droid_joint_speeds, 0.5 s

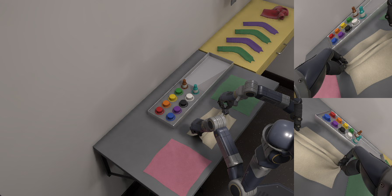R joints 39 17 -63 109 2 -81 28, 470 -108 856, 1 5 -100, 100 3 1, 0, tips 12 43 122, 23 46 124, 5 56 123, -10 43 56, -22 42 51. L joints 38 21 -61 106 9 -79 23, 485 104 856, 0 -5 -100, -99 13 -1, 0, tips 17 -48 123, 26 -57 127, 5 -38 118, -10 -43 56, -22 -42 51. Torso joints 582. Base. Camera -64 961 2207, 51 -47 -72, -76 -65 -11

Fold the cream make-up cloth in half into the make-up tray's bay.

[-0.11, 0.15, 0.07, 0.08, 0.09, -0.18, 0.07, 1.00, 0.000, 0.000, 0.000, 0.000, 0.000, 0.000, 0.000, 0.000, 0.000, 0.000, 0.000, 0.000, 0.000, 0.000, 0.000, -0.09, 0.13, 0.07, 0.08, 0.08, -0.17, 0.07, 1.00, 0.000, 0.000, 0.000, 0.000, 0.000, 0.000, 0.000, 0.000, 0.000, 0.000, 0.000, 0.000, 0.000, 0.000, 0.000, 0.000, 0.000, 0.000, 0.000]
